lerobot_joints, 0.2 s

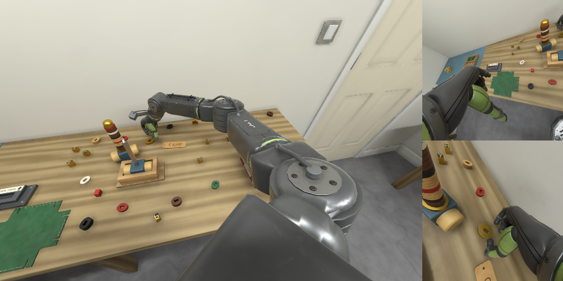R joints 74 35 -80 53 78 -51 20, 664 -269 21, -13 16 -98, 99 3 -13, 25, tips 16 19 108, 16 74 108, 6 43 71, -10 41 64, -21 39 57. L joints 107 51 -72 122 81 -98 69, 427 175 321, 0 0 -100, -100 0 0, 72, tips 15 12 123, 15 -106 124, 6 -44 74, -10 -40 66, -21 -39 59. Torso joints 383. Base. Head -48 45. Camera 78 -60 554, 47 -52 -71, -74 -68 0
{"right_j1.pos": 73.7, "right_j2.pos": 34.9, "right_j3.pos": -80.2, "right_j4.pos": 52.6, "right_j5.pos": 78.5, "right_j6.pos": -51.5, "right_j7.pos": 19.6, "right_grip.pos": 26, "right_thumb_x.pos": 15.9, "right_thumb_y.pos": 19.2, "right_thumb_z.pos": 107.6, "right_index_x.pos": 16.3, "right_index_y.pos": 74.2, "right_index_z.pos": 107.7, "right_middle_x.pos": 6.2, "right_middle_y.pos": 43.4, "right_middle_z.pos": 71.4, "right_ring_x.pos": -10.1, "right_ring_y.pos": 40.6, "right_ring_z.pos": 63.7, "right_little_x.pos": -21.2, "right_little_y.pos": 39.3, "right_little_z.pos": 57.3, "left_j1.pos": 107.4, "left_j2.pos": 50.9, "left_j3.pos": -72.4, "left_j4.pos": 121.9, "left_j5.pos": 80.8, "left_j6.pos": -98.3, "left_j7.pos": 68.6, "left_grip.pos": 75, "left_thumb_x.pos": 15.1, "left_thumb_y.pos": 12.3, "left_thumb_z.pos": 123.0, "left_index_x.pos": 15.3, "left_index_y.pos": -105.6, "left_index_z.pos": 123.7, "left_middle_x.pos": 6.2, "left_middle_y.pos": -43.7, "left_middle_z.pos": 74.2, "left_ring_x.pos": -9.7, "left_ring_y.pos": -39.9, "left_ring_z.pos": 66.0, "left_little_x.pos": -20.9, "left_little_y.pos": -38.6, "left_little_z.pos": 59.3, "t1.pos": 383.0, "forward.pos": 0.0, "left.pos": 0.0, "turn_left.pos": 0.0, "pan.pos": -47.5, "tilt.pos": 45.2}

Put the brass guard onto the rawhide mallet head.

{"right_j1.pos": 71.6, "right_j2.pos": 38.4, "right_j3.pos": -79.1, "right_j4.pos": 58.9, "right_j5.pos": 75.4, "right_j6.pos": -46.8, "right_j7.pos": 30.9, "right_grip.pos": 28, "right_thumb_x.pos": 15.9, "right_thumb_y.pos": 16.2, "right_thumb_z.pos": 106.6, "right_index_x.pos": 16.3, "right_index_y.pos": 78.2, "right_index_z.pos": 107.7, "right_middle_x.pos": 6.3, "right_middle_y.pos": 43.4, "right_middle_z.pos": 74.4, "right_ring_x.pos": -10.1, "right_ring_y.pos": 40.6, "right_ring_z.pos": 65.8, "right_little_x.pos": -21.2, "right_little_y.pos": 39.3, "right_little_z.pos": 59.3, "left_j1.pos": 107.4, "left_j2.pos": 50.8, "left_j3.pos": -72.4, "left_j4.pos": 121.9, "left_j5.pos": 80.7, "left_j6.pos": -98.3, "left_j7.pos": 68.6, "left_grip.pos": 75, "left_thumb_x.pos": 15.1, "left_thumb_y.pos": 12.0, "left_thumb_z.pos": 123.1, "left_index_x.pos": 15.5, "left_index_y.pos": -105.7, "left_index_z.pos": 124.2, "left_middle_x.pos": 6.2, "left_middle_y.pos": -43.7, "left_middle_z.pos": 74.1, "left_ring_x.pos": -9.7, "left_ring_y.pos": -40.0, "left_ring_z.pos": 65.8, "left_little_x.pos": -20.7, "left_little_y.pos": -38.6, "left_little_z.pos": 59.2, "t1.pos": 383.0, "forward.pos": -0.2, "left.pos": -0.1, "turn_left.pos": 0.0, "pan.pos": -47.5, "tilt.pos": 45.2}
